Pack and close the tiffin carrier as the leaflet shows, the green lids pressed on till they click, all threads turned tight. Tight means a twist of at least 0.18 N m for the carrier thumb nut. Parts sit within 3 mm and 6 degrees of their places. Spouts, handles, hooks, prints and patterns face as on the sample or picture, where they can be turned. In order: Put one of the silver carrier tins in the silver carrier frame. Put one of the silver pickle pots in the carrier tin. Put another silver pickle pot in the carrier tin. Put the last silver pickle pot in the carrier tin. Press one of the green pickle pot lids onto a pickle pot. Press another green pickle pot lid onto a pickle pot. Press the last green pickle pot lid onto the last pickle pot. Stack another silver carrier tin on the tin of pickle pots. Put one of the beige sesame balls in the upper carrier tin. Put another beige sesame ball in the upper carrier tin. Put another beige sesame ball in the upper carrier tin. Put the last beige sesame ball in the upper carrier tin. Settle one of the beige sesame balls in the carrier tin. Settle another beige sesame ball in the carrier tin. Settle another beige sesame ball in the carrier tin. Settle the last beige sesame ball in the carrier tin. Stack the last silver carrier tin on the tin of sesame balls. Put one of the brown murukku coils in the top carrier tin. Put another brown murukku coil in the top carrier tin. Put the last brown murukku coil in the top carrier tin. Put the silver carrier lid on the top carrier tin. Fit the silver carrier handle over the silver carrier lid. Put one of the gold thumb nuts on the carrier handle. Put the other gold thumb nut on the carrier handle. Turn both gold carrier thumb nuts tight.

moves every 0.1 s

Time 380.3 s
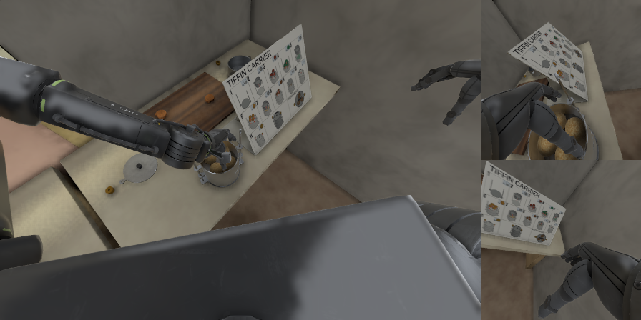C563 R602574320500600500483500599081t513489603i518589604m503590605r489590602l476588586e624563233 L490619316525597494478500402081t512511603i520411604m505410605r492467555l482467550e408539295

L471491515501505502500
L457496523501507503500e468490475
L445501530502509503500e459500468
L437504534502510504500e455508464
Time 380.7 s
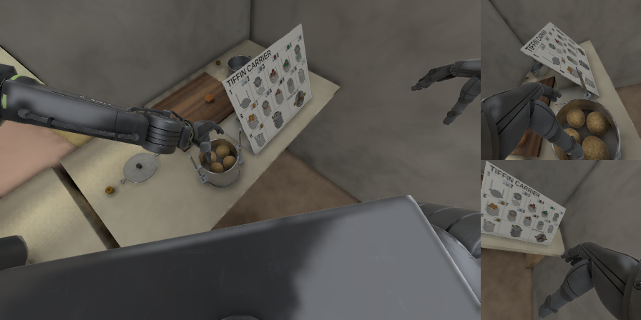C563 R602574320500600500483500599081t513489603i518589604m503590605r489590602l476588586e624563233 L478618323522597494471500404081t512511603i520411604m505410605r492467555l482467550e400535289

L434505536502511504500e461509466
L433506537502511504500e470506471
L433506537502511504500e479500477
L434506536502511504500e486497483
